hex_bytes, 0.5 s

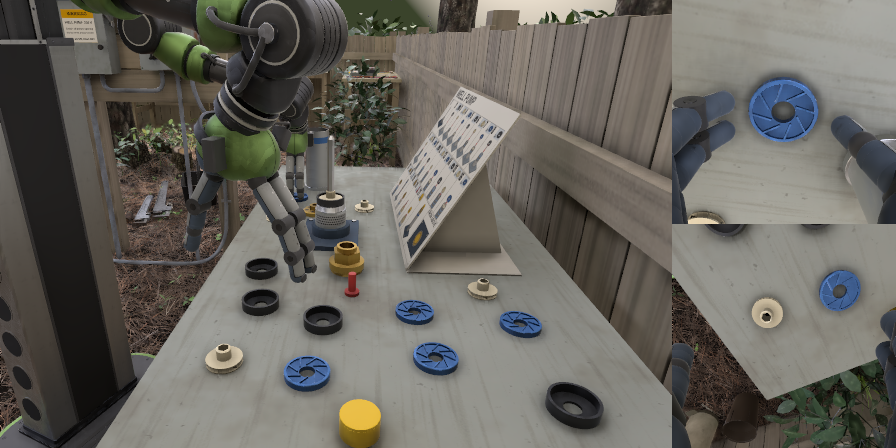R -100 220 468, 0 100 0, 91 0 -42, 126, tips 0 -75 146, 12 74 147, -12 74 147. L -92 336 1082, 0 100 0, -1 0 100, 68, tips 0 43 146, 12 -42 147, -12 -43 147. Base. Camera 365, 0 37 93, 100 -1 0

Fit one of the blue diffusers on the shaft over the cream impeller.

8008008008008008000008008008008008008008008008007FF80587B8147F57E389B8007DA7FF8008257FA8008417FA800800800
